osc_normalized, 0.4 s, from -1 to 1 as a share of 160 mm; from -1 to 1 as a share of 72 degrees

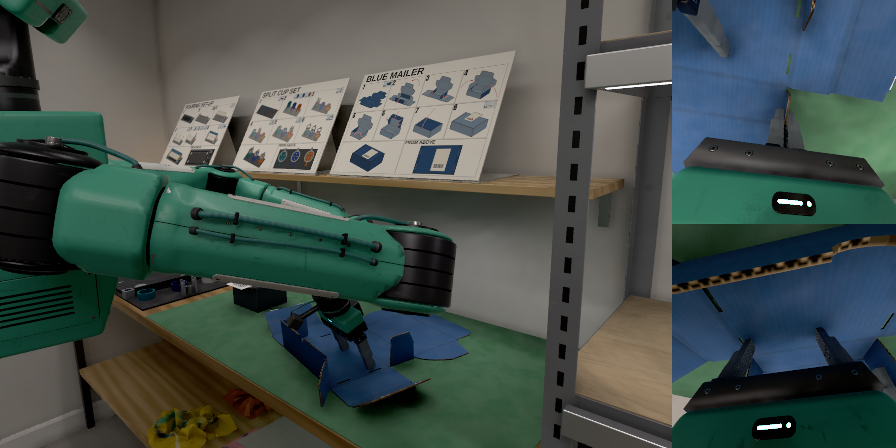R 593 -52 17, 36 -2 -93, 4 100 0, 89. L 679 91 49, -17 0 -99, 5 100 0, 3. Base. Camera 73 -781 473, 54 82 -19, 83 -55 -3

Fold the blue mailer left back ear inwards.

[0.001, -0.002, -0.001, 0.000, 0.000, 0.000, -0.64, -0.060, 0.007, 0.049, -0.007, -0.128, 0.001, 0.93, 0.000, 0.000, 0.000]
